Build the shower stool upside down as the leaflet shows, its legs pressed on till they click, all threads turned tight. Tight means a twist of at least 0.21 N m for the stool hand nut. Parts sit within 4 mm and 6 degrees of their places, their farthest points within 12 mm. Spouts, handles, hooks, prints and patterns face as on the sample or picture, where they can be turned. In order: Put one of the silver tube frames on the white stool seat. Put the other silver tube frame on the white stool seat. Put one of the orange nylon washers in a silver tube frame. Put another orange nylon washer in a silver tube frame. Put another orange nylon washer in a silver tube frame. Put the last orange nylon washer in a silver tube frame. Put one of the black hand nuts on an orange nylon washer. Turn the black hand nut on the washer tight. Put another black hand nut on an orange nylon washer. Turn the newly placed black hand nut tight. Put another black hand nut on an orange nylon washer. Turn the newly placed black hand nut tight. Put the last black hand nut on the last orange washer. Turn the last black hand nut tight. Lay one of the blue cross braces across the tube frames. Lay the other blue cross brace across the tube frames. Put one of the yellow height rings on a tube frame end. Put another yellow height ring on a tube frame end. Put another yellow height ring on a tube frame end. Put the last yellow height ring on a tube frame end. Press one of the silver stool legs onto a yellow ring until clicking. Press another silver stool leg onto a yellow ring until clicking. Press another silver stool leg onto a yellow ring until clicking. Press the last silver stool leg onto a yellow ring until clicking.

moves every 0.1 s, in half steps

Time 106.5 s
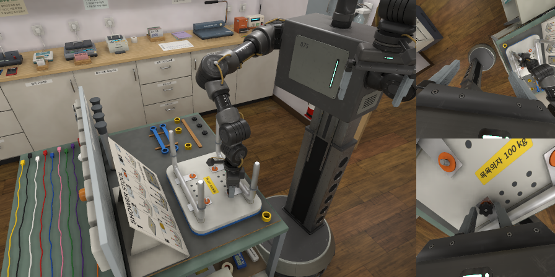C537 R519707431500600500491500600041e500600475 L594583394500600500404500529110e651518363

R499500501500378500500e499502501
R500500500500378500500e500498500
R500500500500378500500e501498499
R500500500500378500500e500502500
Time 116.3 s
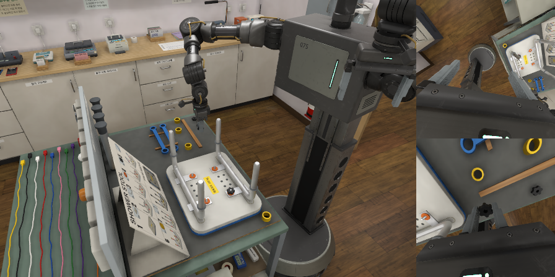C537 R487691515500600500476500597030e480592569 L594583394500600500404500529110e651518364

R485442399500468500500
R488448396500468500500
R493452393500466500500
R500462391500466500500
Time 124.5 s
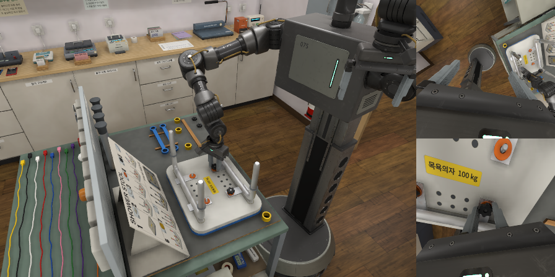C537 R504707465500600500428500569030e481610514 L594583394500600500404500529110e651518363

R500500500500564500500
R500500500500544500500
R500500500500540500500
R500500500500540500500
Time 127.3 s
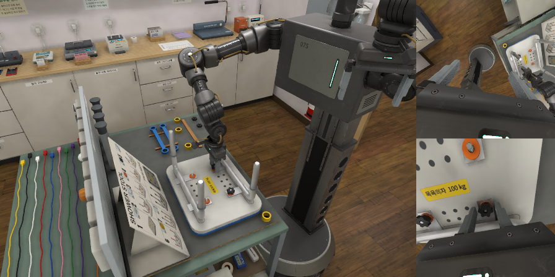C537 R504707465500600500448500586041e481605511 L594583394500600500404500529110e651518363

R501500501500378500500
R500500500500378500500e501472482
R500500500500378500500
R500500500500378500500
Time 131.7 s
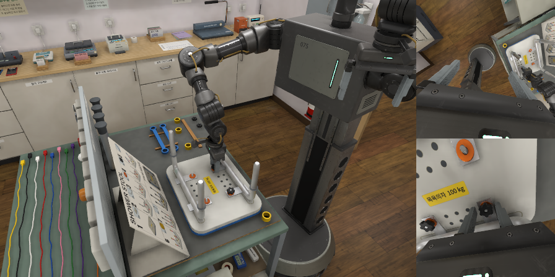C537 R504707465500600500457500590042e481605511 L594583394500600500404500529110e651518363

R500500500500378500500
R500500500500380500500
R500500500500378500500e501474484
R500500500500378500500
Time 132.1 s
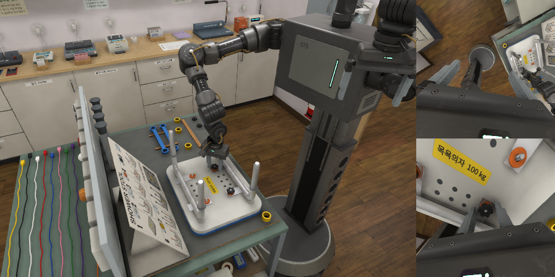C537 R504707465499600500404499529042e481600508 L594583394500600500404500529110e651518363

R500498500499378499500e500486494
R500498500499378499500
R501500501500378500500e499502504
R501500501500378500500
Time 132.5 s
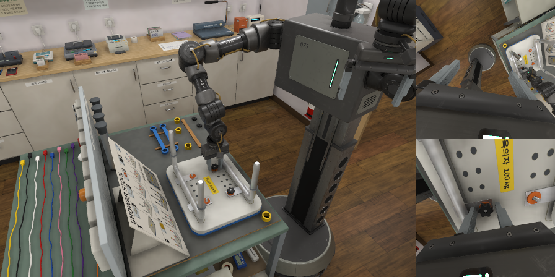C537 R504707465500600500414500449042e481598507 L594583394500600500404500529110e651518363

R501500501500378500500e499508507
R499500499500380500500
R500502500500394500500
R499500501500418500481
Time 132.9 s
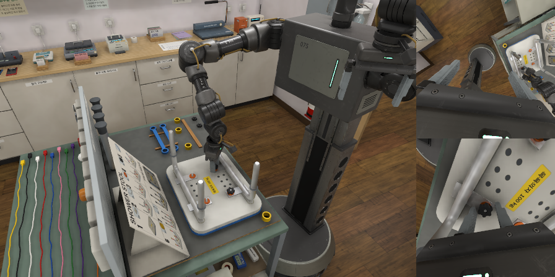C537 R504707465500600499473500404042e481598506 L594583394500600500404500529110e651518363

R501500501500478500500
R500498500500540500500
R500500500500588500500
R500500500500610500500
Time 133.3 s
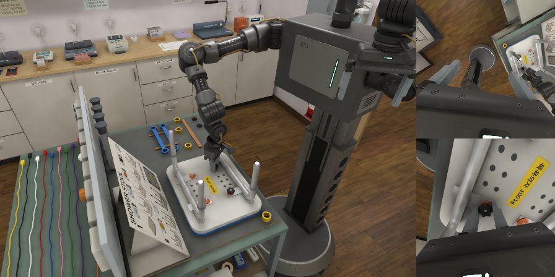C537 R504707465500600500446500416030e481599507 L594583394500600500404500529110e651518363

R500500500500620500492
R500500500500622500500
R500500500500622500500
R500500500500622500500
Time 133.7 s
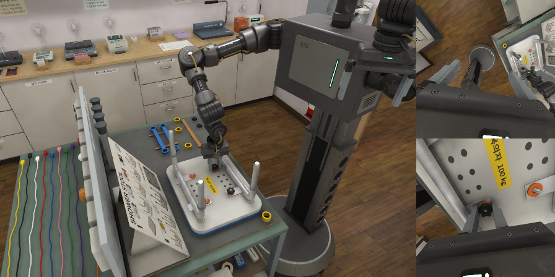C537 R504707465500600500401500483030e481604511 L594583394500600500404500529110e651518363

R500500500500622500500
R500500500500624500500e502520510
R500500500500622500500
R500500500500622500500
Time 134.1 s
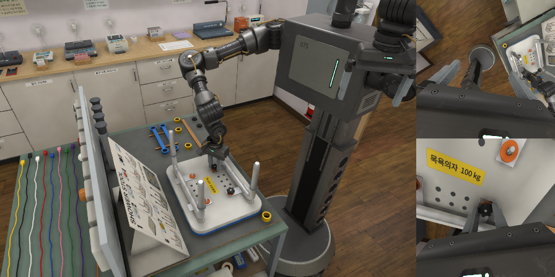C537 R504707465500600500421500562030e481609513 L594583394500600500404500529110e651518363

R500500500500622500500
R500500500500616500500
R500500500500590500500
R500500500500562500500e501504501
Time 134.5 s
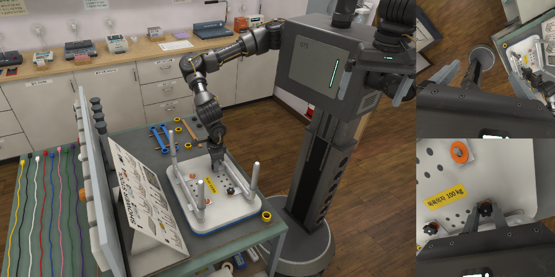C537 R504707465500600500480500598030e482614516 L594583394500600500404500529110e651518363

R500498500500546500500e498492496
R500498500500542500500e497484492
R500498500500540500500
R500498500500544500500
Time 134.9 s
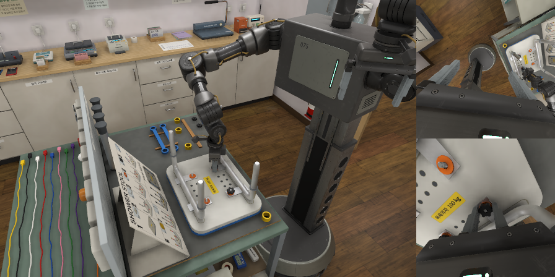C537 R504707465500600500509500600030e481612515 L594583394500600500404500529110e651518363

R500498500500570500500
R500500500500598500500e501498496
R500500500500602500500
R500500500500586500500
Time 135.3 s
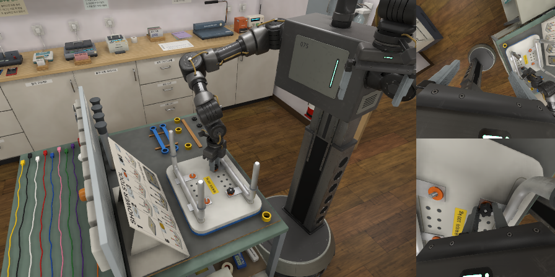C537 R504707465500600500564500577030e482613515 L594583394500600500404500529110e651518363

R500500500500552500500
hold
R500498500500504500500
hold
hold
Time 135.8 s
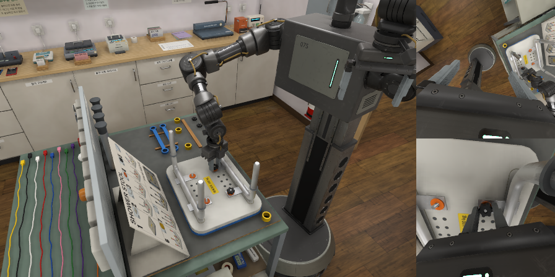C537 R504707465500600500575500566030e482614516 L594583394500600500404500529110e651518363

R500498500500470500511e498488493
R500498500500438500500
R500498500500406500500
R500500500500388500500
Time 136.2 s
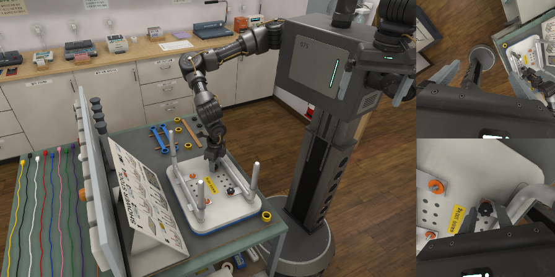C537 R504707465500600500538500592041e481611515 L594583394500600500404500529110e651518363

R500500500500380500500e497474486
R500500500500378500500
R500498500500378500500
R501500501500378500500
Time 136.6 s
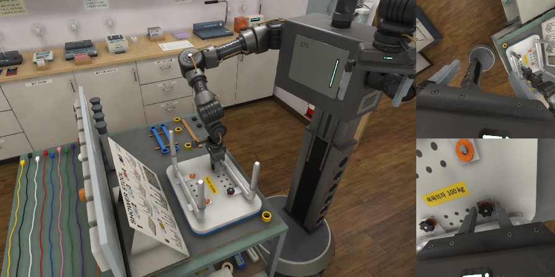C537 R504707465500600500458500591041e481607512 L594583394500600500404500529110e651518363

R500500500500378500500e499474483
R500500500500378500500
R500500500500378500500
R501500501500378500500
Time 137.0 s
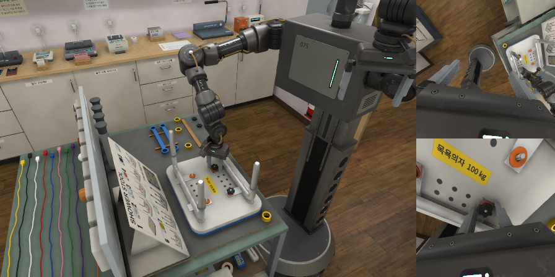C537 R504707465500600500405500530041e481602509 L594583394500600500404500529110e651518363

R500498500499378499500e501472484
R500498500499378499500e501482490
R500500500500378500500e501490493
R501500501500378500500e499502504
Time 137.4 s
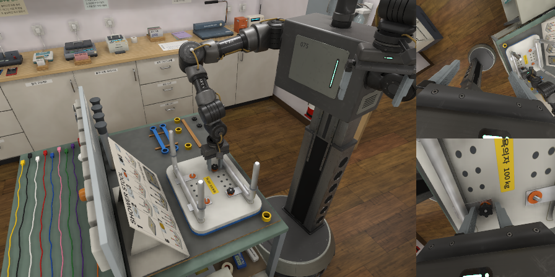C537 R504707465500600500414500449041e481598507 L594583394500600500404500529110e651518363

R500500500500376500500e500500500
R500500500500380500500
R500500500500394500500e500500500
R500500500500418500482
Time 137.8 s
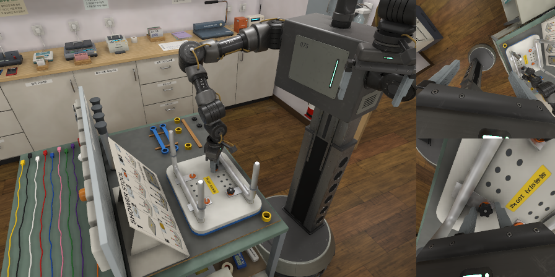C537 R504707465500600500473500404041e481598506 L594583394500600500404500529110e651518363

R500500500500478500500
R500500500500540500500
R500500500500588500500
R500500500500610500500
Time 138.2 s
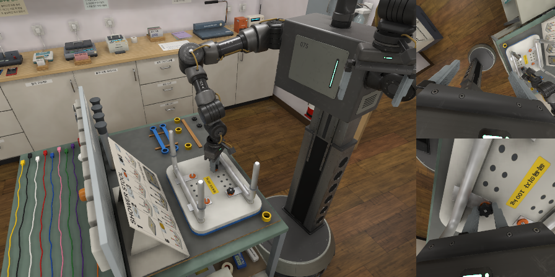C537 R504707465500600500446500416030e481600508 L594583394500600500404500529110e651518363

R500500500500622500492
R500500500500622500500
R500500500500622500500
R500500500500622500500
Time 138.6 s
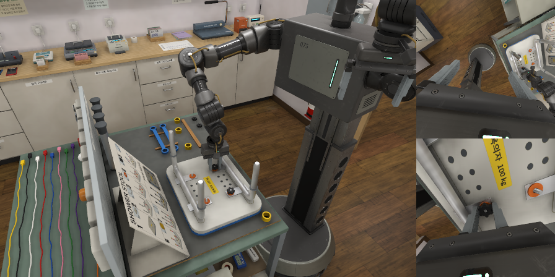C537 R504707465500600500401500483030e481606511 L594583394500600500404500529110e651518363

R500500500500622500500
R500500500500622500500
R500500500500622500500
R500500500500624500500e503520508
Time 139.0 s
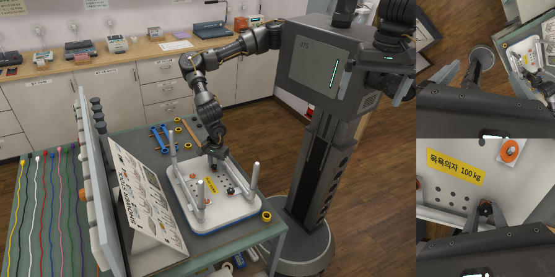C537 R504707465500600500421500562030e481611514 L594583394500600500404500529110e651518363

R500500500500622500500
R500500500500622500500e501506501
R500500500500622500500e501500499
R500500500500622500500e501500499
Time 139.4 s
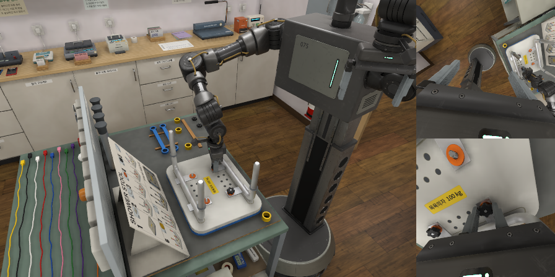C537 R504707465500600500493500600030e482613515 L594583394500600500404500529110e651518363

R500500500500622500500e500496497
R500500500500620500500
R500500500500606500500e501504499
R500500500500586500500e500496494
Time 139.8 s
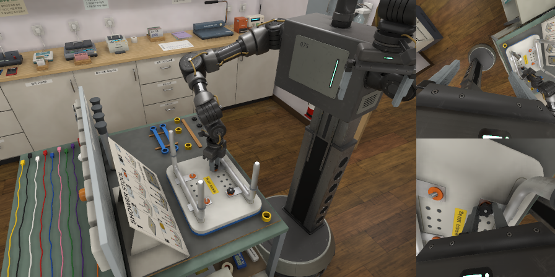C537 R504707465500600500564500577030e482613516 L594583394500600500404500529110e651518363

R500500500500552500500
hold
hold
hold
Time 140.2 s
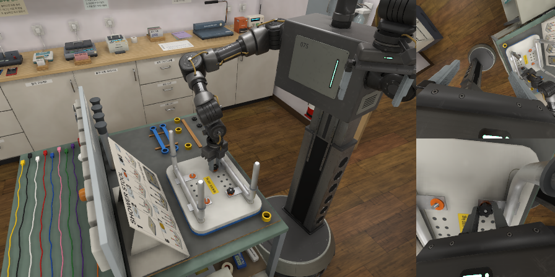C537 R504707465500600500575500566030e481612515 L594583394500600500404500529110e651518363

R500500500500470500511
R500500500500438500500
R500500500500408500500e498476485
R500498500500390500500
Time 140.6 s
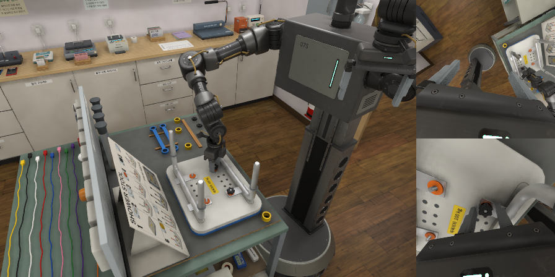C537 R504708465500600500539500592041e481610514 L594583394500600500404500529110e651518363

R500498500500380500500
R500500500500380500500
R500500500500380500500
R500500500500378500500e498470485
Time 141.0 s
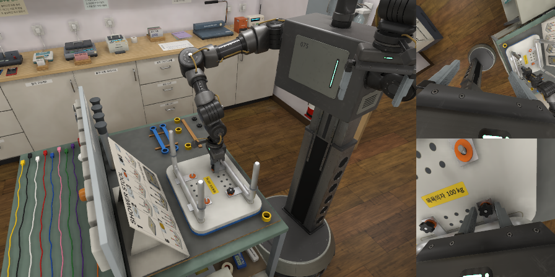C537 R504707465500600500459500591041e481606511 L594583394500600500404500529110e651518363

R500500500500378500500
R500498500500378500500
R501498499500380500500
R500500500500380500500
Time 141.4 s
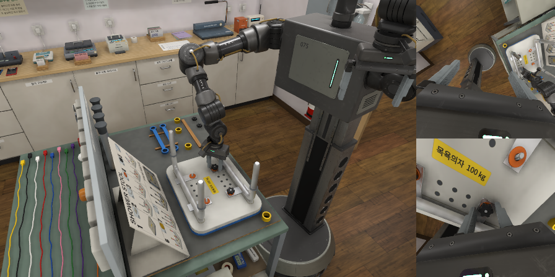C537 R504707465500600500405500531041e481600508 L594583394500600500404500529110e651518363

R501500501500378500500e500488494
R500500500499380499500
R500500500500378500500e500500500
R500500500500380500500
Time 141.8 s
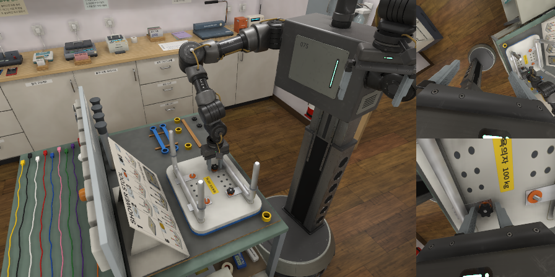C537 R504707465500600500412500452041e481598506 L594583394500600500404500529110e651518363

R501500501500378500500e499502504
R500498500500380500500e499502504
R501500501500394500500
R500500500500420500482
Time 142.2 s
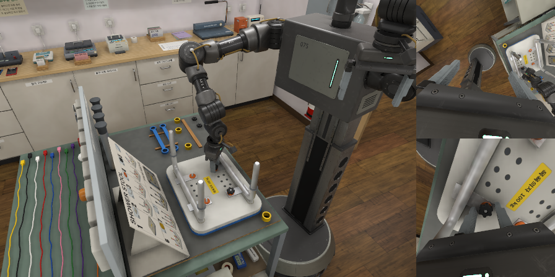C537 R504707465500600499470499405041e481599507 L594583394500600500404500529110e651518363

R500500500500478500500
R500500500500540500500
R500500500500588500500
R500500500500610500500
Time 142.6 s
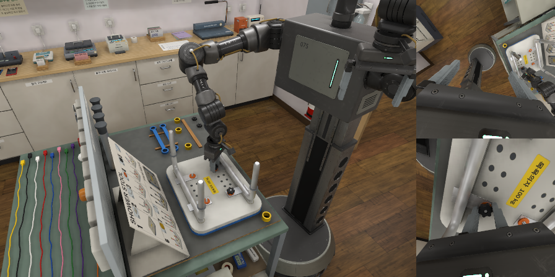C537 R504707465500600500444500417030e481600507 L594583394500600500404500529110e651518363

R500500500500622500500
R500500500500624500492
R500500500500624500500e499522516
R500500500500622500500
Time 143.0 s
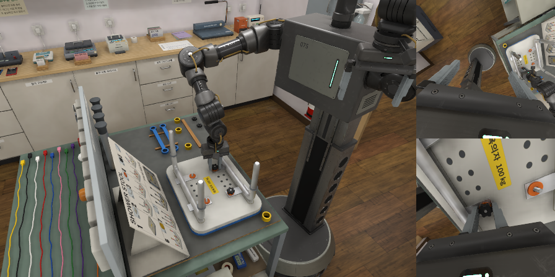C537 R504707465500600500401500487030e481605511 L594583394500600500404500529110e651518363

R500500500500622500500
R500500500500622500500
R500500500500622500500
R500500500500622500500e502520513
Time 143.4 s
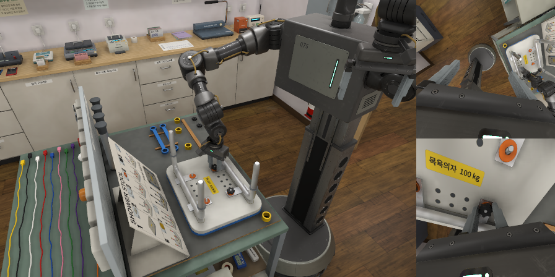C537 R504708465500600500423500564030e481610513 L594583394500600500404500529110e651518363

R501500501500624500500
R501500501500624500500
R503500500500624500500e502510504
R500500500500486500500e499496499
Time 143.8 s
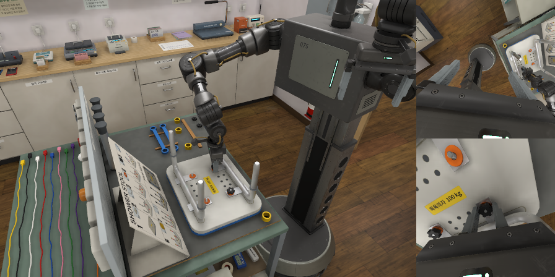C537 R504708465500600500490500600030e482613515 L594583394500600500404500529110e651518363

hold
hold
hold
hold
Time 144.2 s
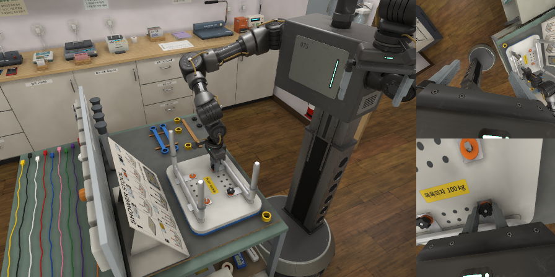C537 R504708465500600500460500592029e482613515 L594583394500600500404500529110e651518363

R500500500500532500500
R500500500500560500500
R500500500500552500500
hold
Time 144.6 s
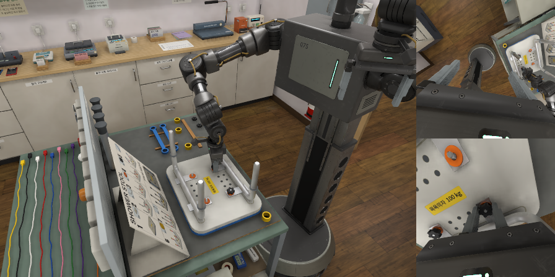C537 R504708465500600500486500599029e482614516 L594583394500600500404500529110e651518363

hold
hold
R500500500500514500500e498490496
R500500500500524500500e498484490
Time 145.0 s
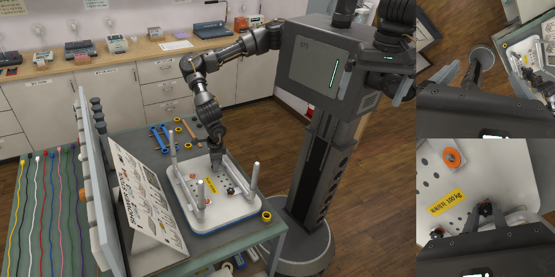C537 R504708465500600500492500600029e482614516 L594583394500600500404500529110e651518363

R500500500500522500500
hold
hold
hold
R500500500500502500512
